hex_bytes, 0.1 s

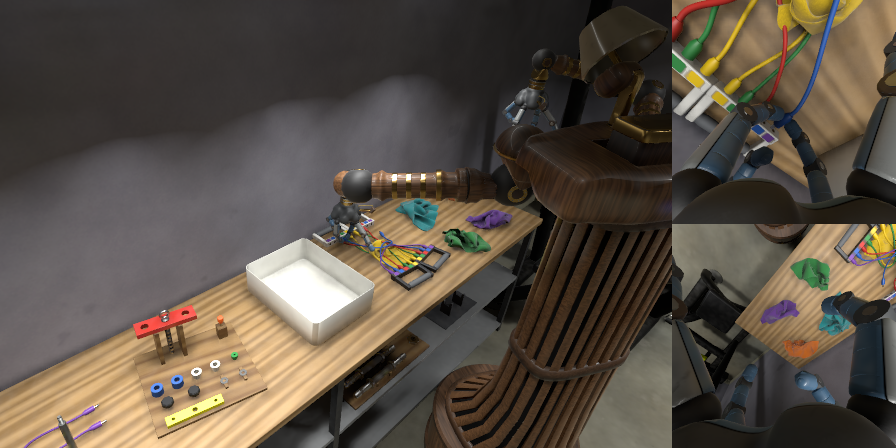R 795 643 1749, 0 100 0, -69 0 72, 163, tips 0 -148 155, 79 1 179, 0 35 132, -80 0 179. L 94 1110 1610, 0 100 0, 75 0 -66, 163, tips 0 149 155, 14 1 177, 0 -34 132, -15 -1 178. Base. Camera 1170, 3 54 84, 100 -5 0

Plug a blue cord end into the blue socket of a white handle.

8008008008008008002AE8008008008008008008008008008008008007CF8288727F980280A2A3800800800800800800800800800800800800800800800
